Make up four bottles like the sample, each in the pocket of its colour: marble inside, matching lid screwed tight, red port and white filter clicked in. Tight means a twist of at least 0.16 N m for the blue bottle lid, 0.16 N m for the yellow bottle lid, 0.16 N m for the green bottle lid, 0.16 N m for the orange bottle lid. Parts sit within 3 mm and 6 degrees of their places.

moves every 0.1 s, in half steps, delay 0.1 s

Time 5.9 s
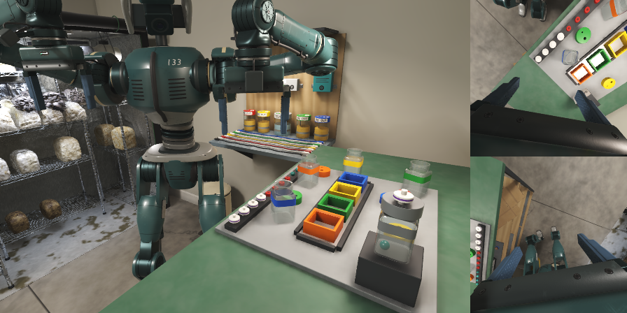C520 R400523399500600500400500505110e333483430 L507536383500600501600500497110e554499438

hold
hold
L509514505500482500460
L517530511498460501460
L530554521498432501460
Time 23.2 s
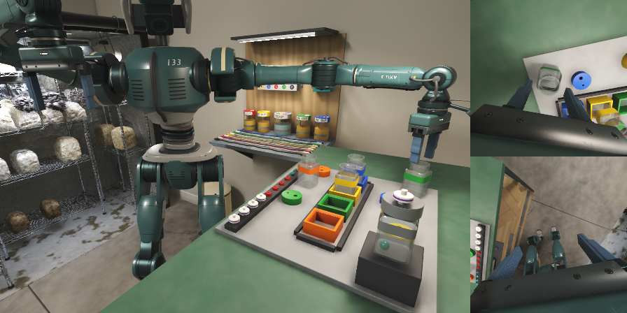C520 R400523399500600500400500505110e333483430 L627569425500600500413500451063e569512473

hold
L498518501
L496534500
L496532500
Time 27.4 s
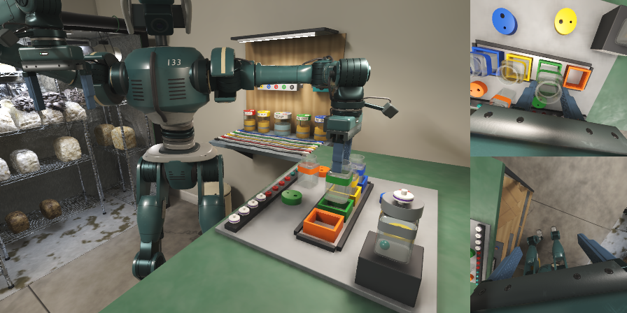C520 R400523399500600500400500505110e333483430 L560564399500600500440500420046e569511473

L498520501
L500524500
L500530500
L500536500
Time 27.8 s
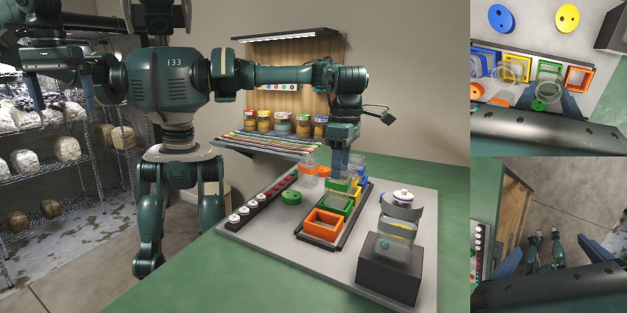C520 R400523399500600500400500505110e333483430 L560570399500600500440500420046e569512473

L500530500
L500520500
hold
L500504500
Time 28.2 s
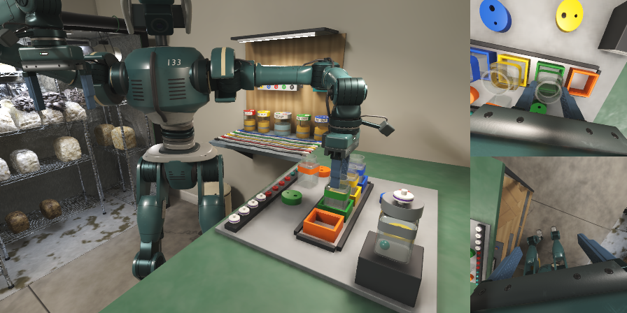C520 R400523399500600500400500505110e333483430 L560574399501600500440500420046e569512473

hold
hold
L500500500501500502513
hold
hold
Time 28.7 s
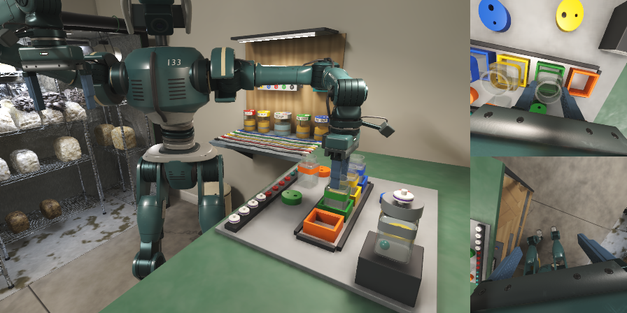C520 R400523399500600500400500505110e333483430 L560574399500600500440500420056e569512473

hold
L500496500500500500504
L500482500
L500464504
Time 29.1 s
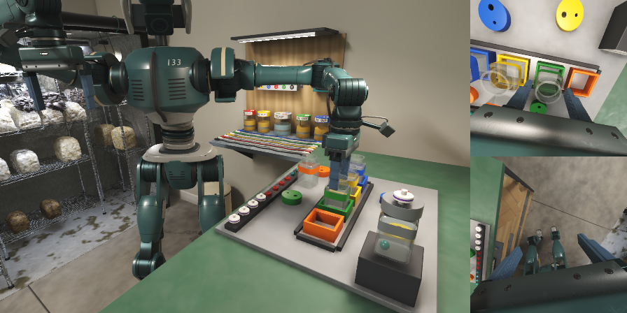C520 R400523399500600500400500505110e333483430 L560572399500600500440500420063e569512473

L497452525
L493450552499502498500
L488464584500506500500
L485482605500510500500
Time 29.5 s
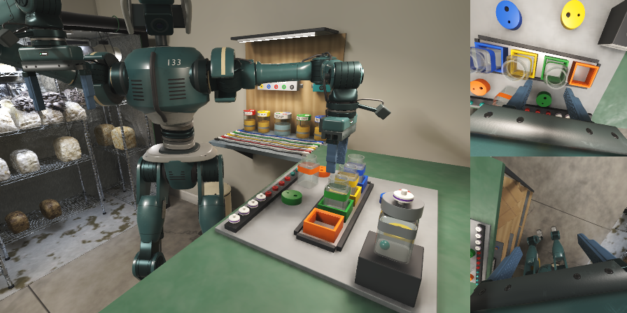C520 R400523399500600500400500505110e333483430 L558563412500600500437500422063e570505483

L484500618500512500500e482440612
L484512618502512499500
L483522610503512501500
L485526598501510502500
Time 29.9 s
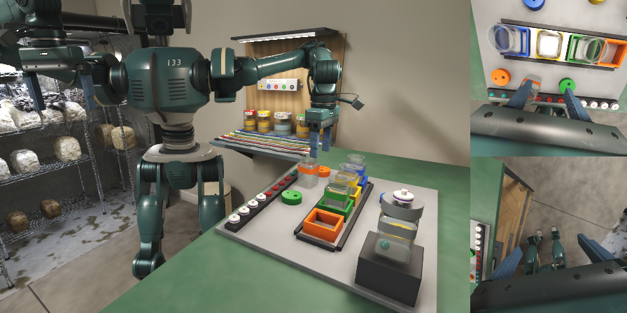C520 R400523399500600500400500505110e333483430 L556565433501600500432500427063e565493505

L489526575501508502500
L493522548
L498514522
L498506507500502500500
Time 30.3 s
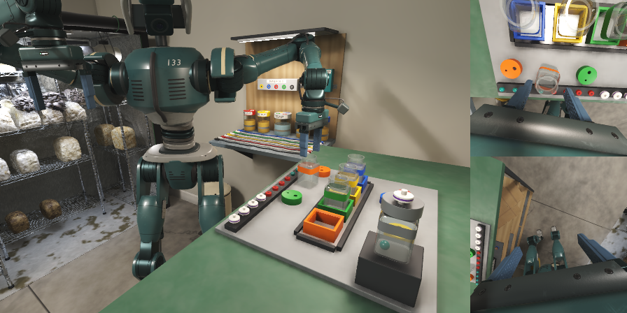C520 R400523399500600500400500505110e333483430 L554569444500600500429500430063e560488514

hold
L500500500500500500500
L502502499
L500516500
L498530501
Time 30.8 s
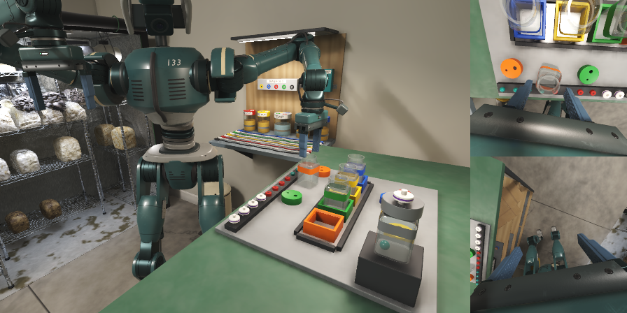C520 R400523399500600500400500505110e333483430 L554571444500600500429500430063e560489514

L498530501
L500522500e506510493
hold
L500504500500500500477
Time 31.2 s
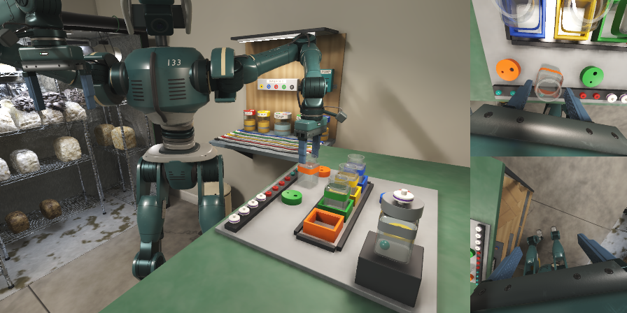C520 R400523399500600500400500505110e333483430 L554575444500600500429500430063e561490512

hold
hold
hold
L500498500
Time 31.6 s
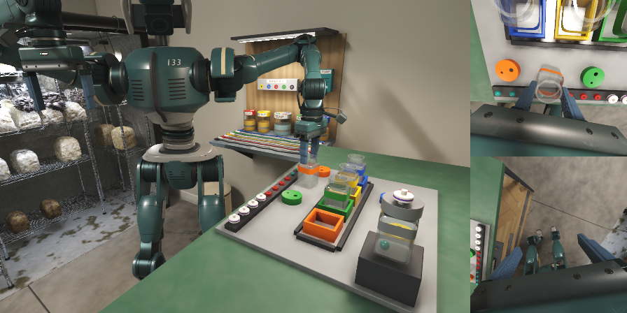C520 R400523399500600500400500505110e333483430 L554575444500600500429500430046e561490512

L500482500500498500500
L500460496
L498436477500496500500
L496422452500494500500
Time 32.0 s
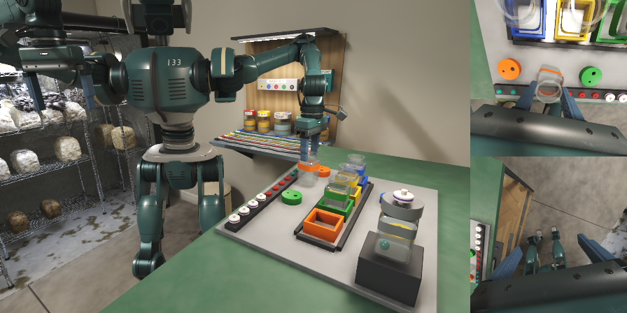C520 R400523399500600500400500505110e333483430 L554570444500600500429500429046e560489513

L493422428500492500500
L492428409500492500500
L489436395500492500500e539556392
L488444389500492500500
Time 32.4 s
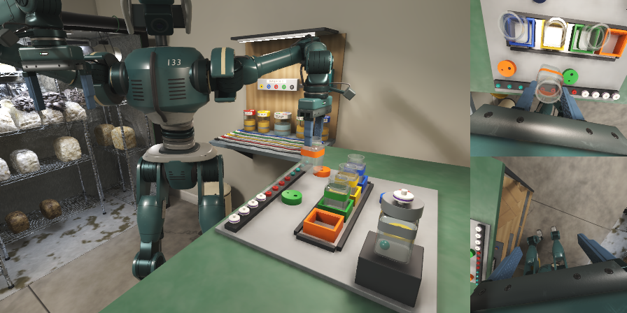C520 R400523399499600500400499505110e333483430 L552554428500600500433500425046e567496498

L489452384500490500500
L489460384500490500500
L487472380497492499500
L487486380497492499500
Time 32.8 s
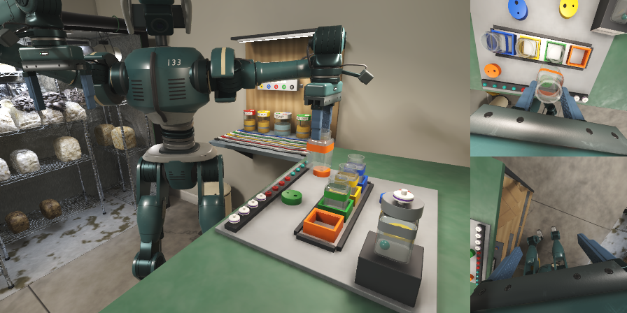C520 R400523399499600500400499505110e333483430 L549544400500600500439500421046e569512469

L488512389499492498500
L489536406500492500500e468524418
L494566440499494498500e485510467
L499584470497494499500e498510501
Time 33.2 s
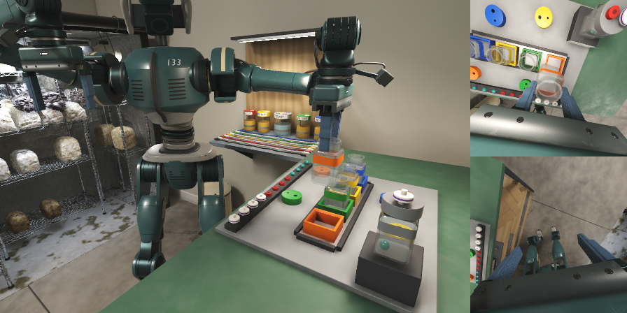C520 R400523399499600500400499505110e333483430 L547548382499600501443500418046e562519451

L502580493
L502558499500496500500
L502530499
hold
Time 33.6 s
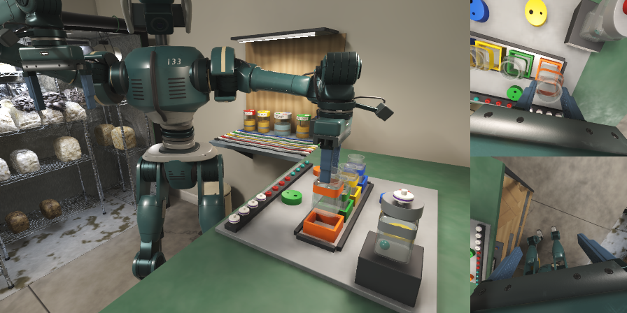C520 R401523399499600500400499505110e333483430 L547563380500600501446500416046e562522452

L500500500
hold
L501500502
L499508503
L497516503500502500500
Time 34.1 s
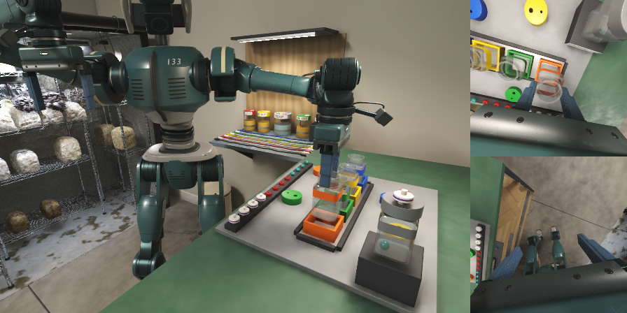C520 R400523399500600500400500505110e333483430 L547563380500600500446500416046e563522453

L497522503
L498526501
L500532500
L500536500
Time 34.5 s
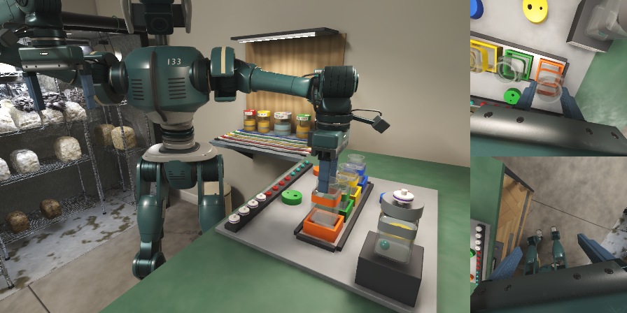C520 R400523399500600500400500505110e333483430 L547568381500600500445500416046e563523453

L500530500
L500520500
hold
hold
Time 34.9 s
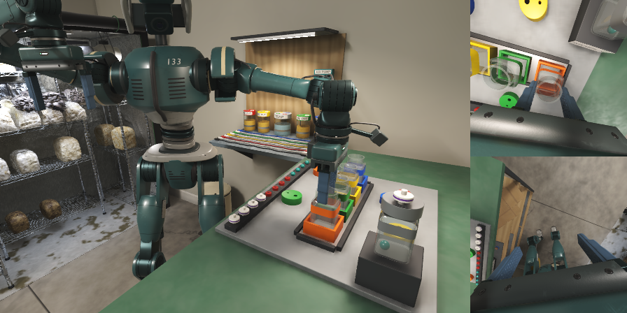C520 R400523399500600500400500505110e333483430 L547574381500600500445500416046e563524454

L500500500
hold
L500500500500500500513
hold
hold
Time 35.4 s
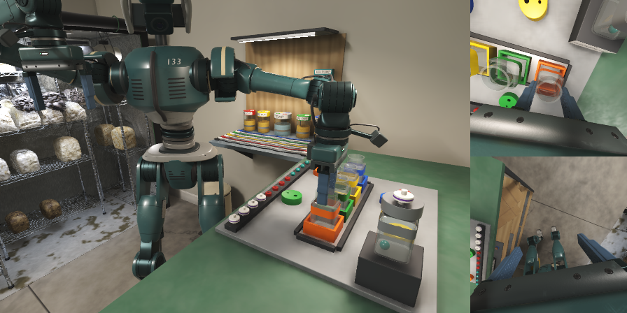C520 R400523399500600500400500505110e333483430 L547574381500600500445500416056e563524454

hold
L500498500
L500480500
L500460506
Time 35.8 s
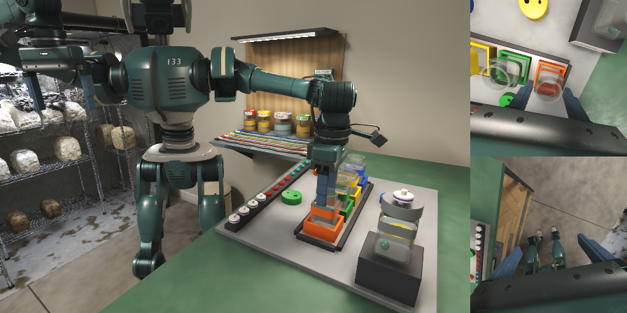C520 R400523399500600500400499505110e333483430 L547571381500600500445500416059e563524454

L502446527
L502446553500504500500
L504464587500526500500
L505488612500550500472
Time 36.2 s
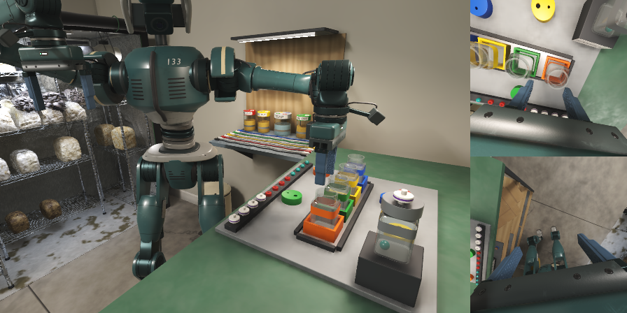C520 R400523399500600500400500505110e333483430 L547563391500600500440500420059e567517463

L505508623500566500500
L504522625500570500500e508418626
L503530623500572500500
L503536623500574500500
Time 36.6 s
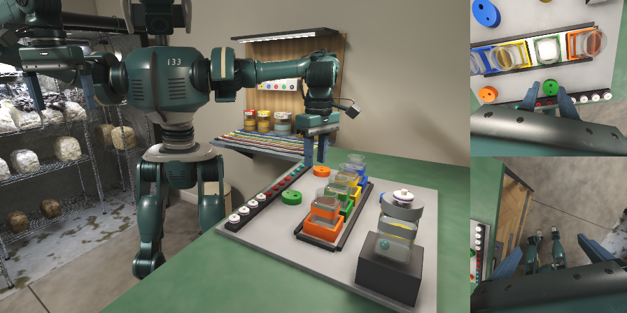C520 R400523399500600500400500505110e333483430 L548566417500600499409500458031e569501488

L504540621502574499500
L504544619502572499500
L503546617500572500500e458446585
L503548617500572500500e455454578
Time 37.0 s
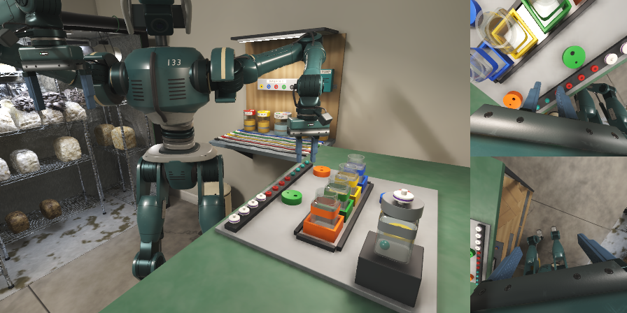C520 R400523399500600500400500505110e333483430 L549576445500600499401500515031e562487508

L503550611500570500500e458460562
L502548598502566499500e466466544
L503542574502552499500
L502532549500536500500
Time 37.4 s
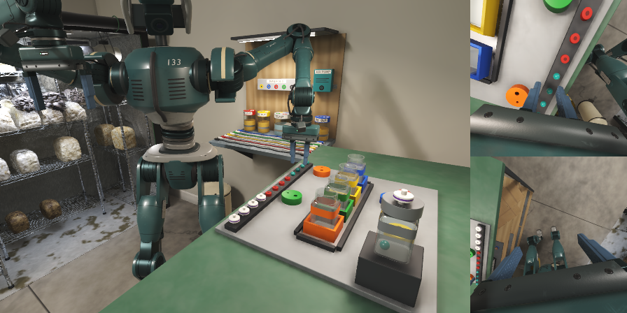C520 R400523399500600500400500505110e333483430 L550585462500600500414500552031e555480518

L501518525500518500500
hold
hold
hold
hold
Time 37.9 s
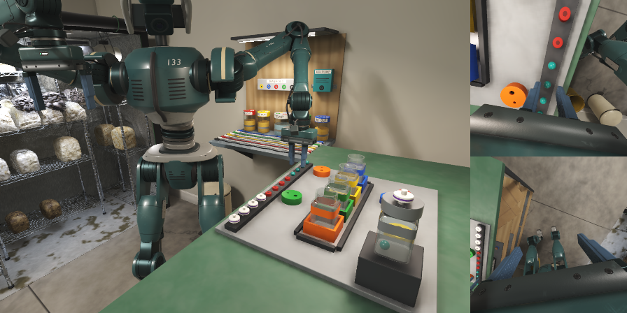C520 R400523399500600500400500505110e333483430 L550587465500600500419500559031e554479518

L504516500
L506530500
L506530500
L502518499
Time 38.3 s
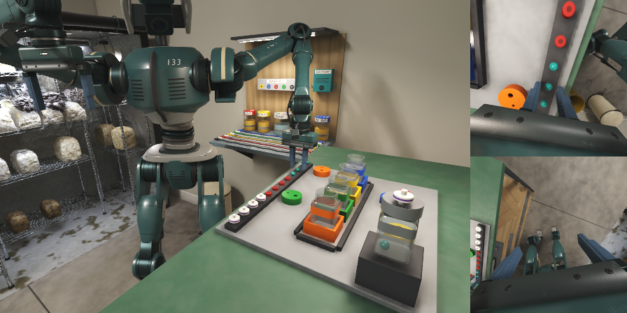C520 R401523399499600500400499505110e333483430 L551592465500600500419500558031e556481516

L500510500
hold
hold
hold
L500500500500500500481
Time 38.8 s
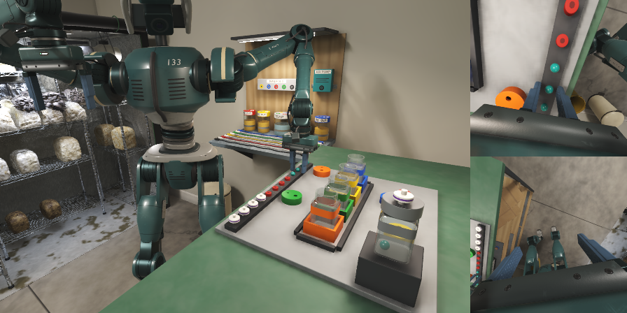C520 R400523399500600500400500505110e333483430 L551593465500600500419500558031e557482515

hold
hold
hold
hold
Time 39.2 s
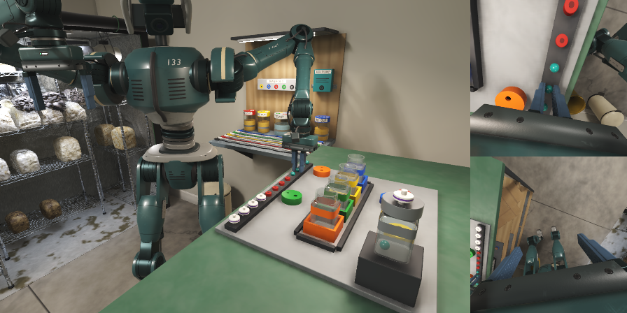C520 R400523399500600500400500505110e333483430 L551593465500600500419500558015e557482515

hold
L503492497
L503476492
L509458479
L520444458e494498507
L533438436
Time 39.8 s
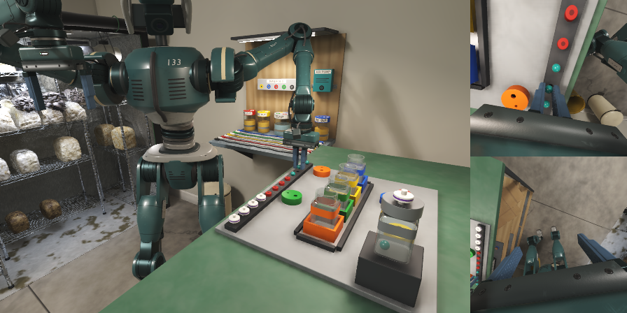C520 R400523399500600500400500505110e333483430 L553585460500600500419500558015e555480517

L538438421
L540440411
L541446409
L543450406
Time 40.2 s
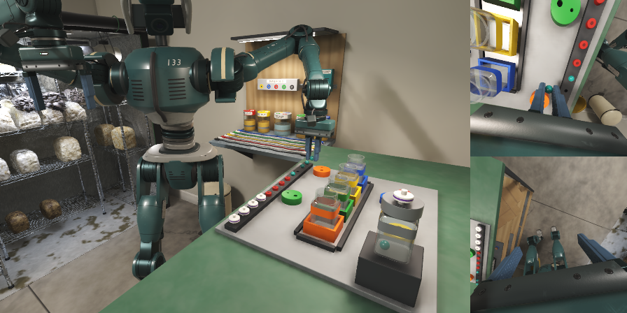C520 R400523399500600500400500505110e333483430 L561572443500600500419500558015e560484510

L546456404
L544468405e534550433
L541486413
L532504429
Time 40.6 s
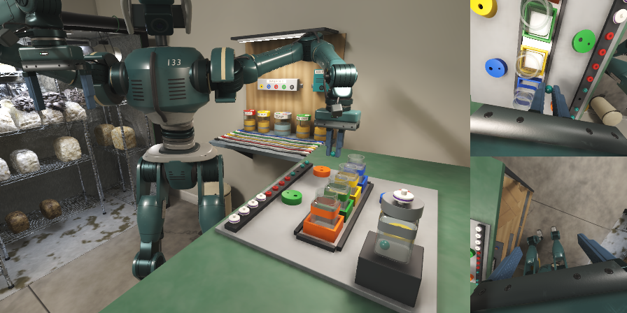C520 R400523399500600500400500505110e333483430 L569565426499600500419500558015e567494496

L522520457
L510524481
hold
L502504499
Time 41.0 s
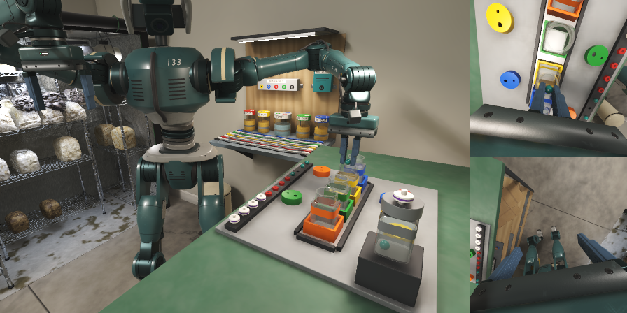C520 R400523399500600500400500505110e333483430 L573569417500600500419500558015e568498490

hold
hold
L500500500500500500512
hold
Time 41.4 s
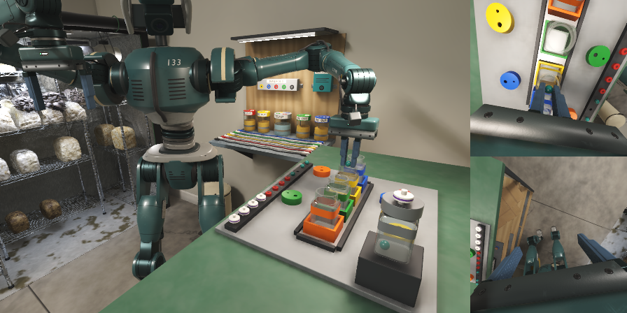C520 R400523399500600500400500505110e333483430 L573569417500600500419500558022e568498490

hold
hold
L498492505500500500504
L498478516
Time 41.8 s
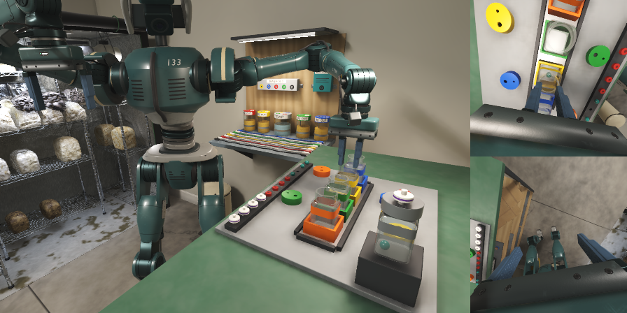C520 R400523399500600500400500505110e333483430 L573569418500600500419500558031e568497491

L493474543
L487486576
L482506602
L481522615e458452590
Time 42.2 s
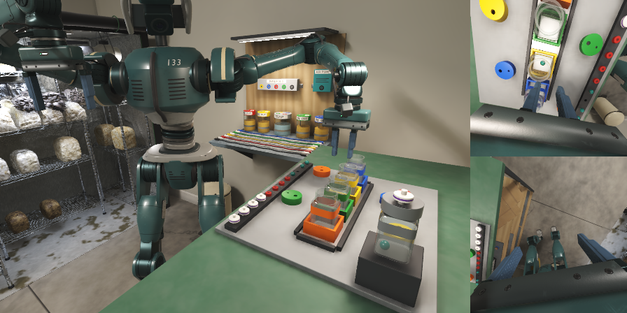C520 R400523399500600500400500505110e333483430 L570566435500600500419500558031e564488503

L480532619e453460587
L480538619e450466580
L481542615e449468572
L481546615e449474563
